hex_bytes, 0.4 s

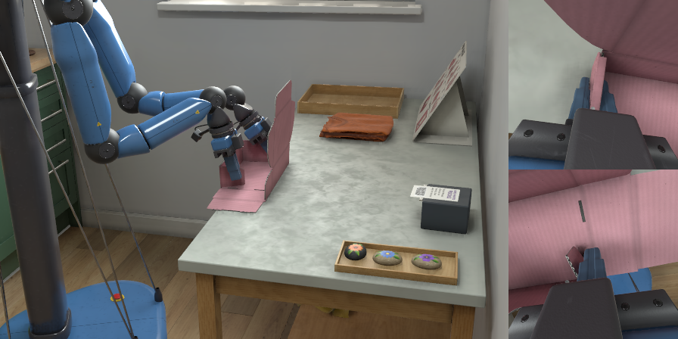R -71 723 1803, 25 97 -7, -27 0 -96, 0. L 51 742 2006, 58 80 -16, -27 0 -96, 13. Base. Camera 1530, -1 37 93, 100 3 0

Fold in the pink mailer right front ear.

7DE6D47F6800800800FFF800800800800800800F6B800800800
